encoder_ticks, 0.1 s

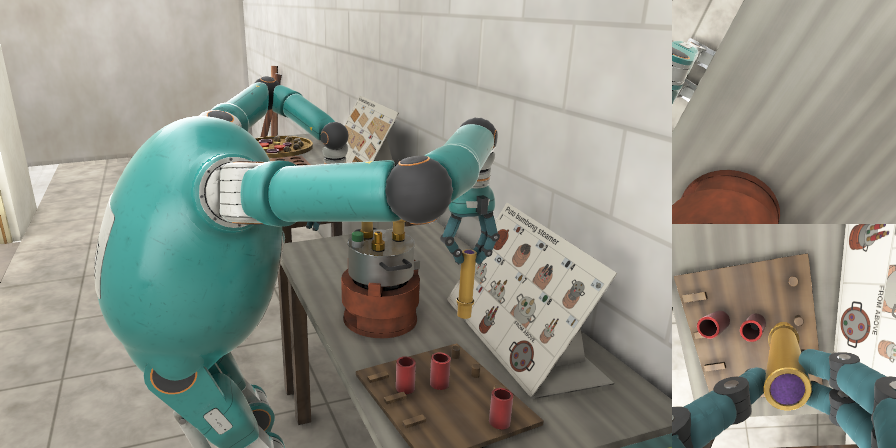R joints 99 80 -70 107 101 -91 51, 469 -279 288, 0 -1 -100, 100 -1 0, 19, tips 0 -18 145, 12 18 147, -12 18 146. L joints 97 83 -85 133 -91 76 101, 363 245 190, 0 2 -100, 87 50 1, 126, tips 0 95 132, 12 -93 134, -12 -93 134. Torso joints 444. Base. Camera -85 -1190 769, 28 89 -37, 95 -30 -2
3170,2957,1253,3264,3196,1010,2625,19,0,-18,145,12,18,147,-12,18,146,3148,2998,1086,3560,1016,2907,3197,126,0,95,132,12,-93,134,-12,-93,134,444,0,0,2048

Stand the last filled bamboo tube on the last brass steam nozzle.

3210,2913,1272,3305,3221,978,2724,4,0,-9,141,12,9,144,-12,11,144,3148,2998,1086,3560,1016,2907,3197,126,0,95,131,12,-94,134,-12,-94,134,444,0,0,2048
